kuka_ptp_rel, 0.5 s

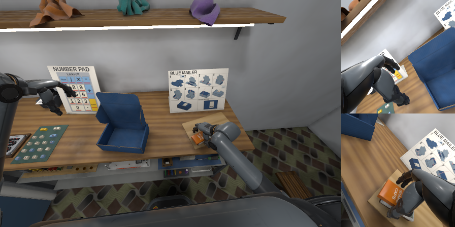R joints -15 36 -19 128 22 -61 10, 446 -217 913, 2 0 -100, 93 38 2, 75, tips 16 0 124, 28 92 125, 6 91 125, -13 40 63. L joints 7 52 20 131 54 -95 20, 498 382 1199, 7 1 -100, -100 6 -7, 78, tips 16 0 124, 28 -94 125, 6 -94 125, -13 -40 67. Torso joints 766. Base. Head -6 49. Camera 127 -8 1518, 65 -7 -76, -10 -100 0

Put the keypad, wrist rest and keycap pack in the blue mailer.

R: PTP_REL {A1 0.01, A2 1.19, A3 1.75, A4 -4.05, A5 3.39, A6 3.75, A7 -2.85}
R: GRIP(75.5)
R: SET_thumb({thumb_x -0.3, thumb_y 1.1, thumb_z 0.0})
R: SET_ring({ring_x 0.2, ring_y 0.2, ring_z 2.0})
L: PTP_REL {A1 -0.05, A2 -0.03, A3 0.06, A4 0.00, A5 0.02, A6 0.01, A7 -0.05}
L: GRIP(78.0)
